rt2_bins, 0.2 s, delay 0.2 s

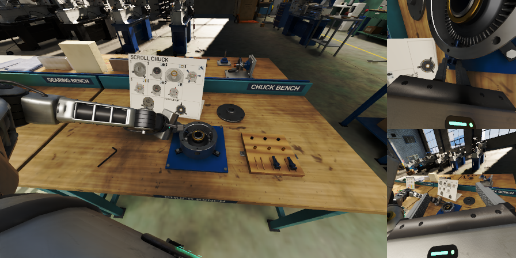R 259 -302 553, 68 73 -7, 73 -69 1, 110. L 479 222 66, 65 -18 -74, -71 20 -67, 21. Base. Head 19 47. Camera 116 26 492, 65 22 -73, 32 -95 0

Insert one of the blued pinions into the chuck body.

0 128 128 128 128 128 128 0 127 124 128 128 128 128 255 128 128 128 128 128
